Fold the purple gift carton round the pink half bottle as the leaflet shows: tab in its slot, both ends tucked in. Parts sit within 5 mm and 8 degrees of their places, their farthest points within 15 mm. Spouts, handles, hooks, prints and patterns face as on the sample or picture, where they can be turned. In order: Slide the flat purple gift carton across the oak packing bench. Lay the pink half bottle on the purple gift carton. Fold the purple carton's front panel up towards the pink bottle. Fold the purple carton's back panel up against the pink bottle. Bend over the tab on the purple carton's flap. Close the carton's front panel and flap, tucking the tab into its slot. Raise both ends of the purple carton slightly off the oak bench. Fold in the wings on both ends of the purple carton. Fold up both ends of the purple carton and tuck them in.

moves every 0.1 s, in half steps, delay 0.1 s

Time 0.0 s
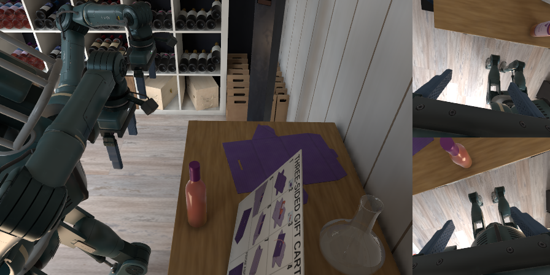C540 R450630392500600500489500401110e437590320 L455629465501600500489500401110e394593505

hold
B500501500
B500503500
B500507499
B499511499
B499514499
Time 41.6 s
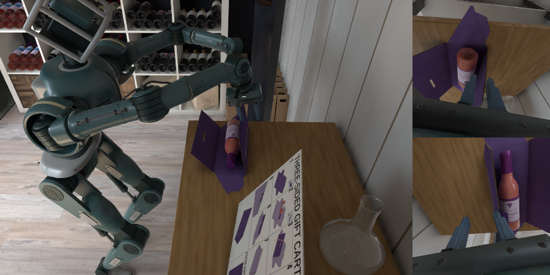C540 R537669474526596506404525512046e462620426 L532677515516585450596475488020e468639591

L409488515522488505493
L403500504522490505495
L403514500518492504497
L408526494516496502497
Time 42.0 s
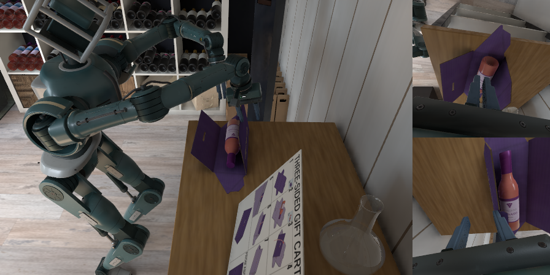C540 R536669474526596506404525512046e462620426 L513676518517592464598479493004e461634598

L410536492514498500500
L410540490512500500500
L414544491510500499500e496500501
L437556488510500501500e507500495
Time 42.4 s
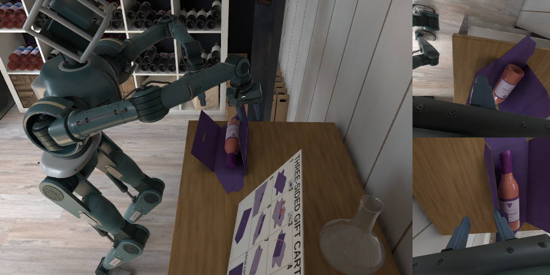C540 R536669474526596506404525512046e462620426 L494683516518595474598479493000e458634601

L464566483508500501500
L492566481
L512550483
L528512489498500498500
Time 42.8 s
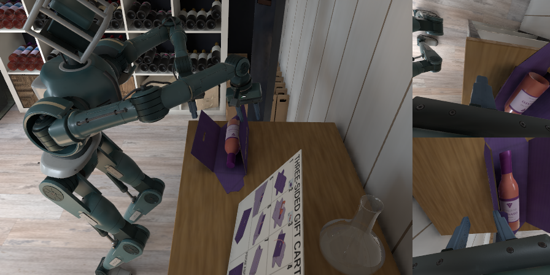C540 R536669474526596506404525512046e462620427 L488696512518596478598480492000e461636598

L535478494499500494500
L545462494498498488500
L551466493499496480500
L558480491497496475500
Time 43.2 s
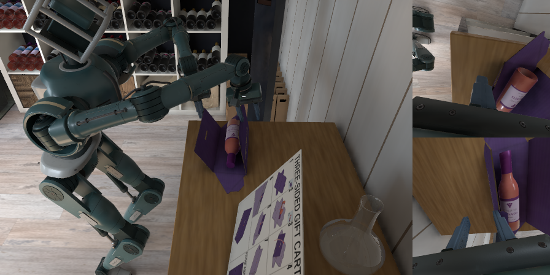C540 R536669474526596506404525512046e462620427 L497692511524594477596474493000e463636596

L562494492496494471500
L560510492496494469500e507504495
L554520491496492467500
R500500500 L547524492494492465500
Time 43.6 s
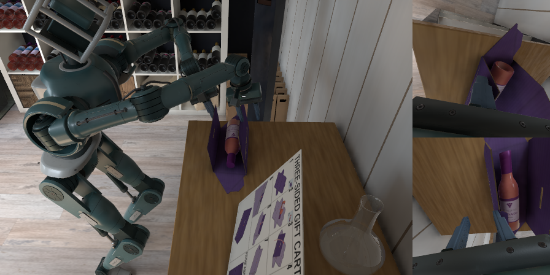C540 R536669474526596506404525512046e462620427 L509692509544587477589454498000e465636595

L539526495494494467500
L533522496495496475500
L527514495498496484500
L517508496499498492500
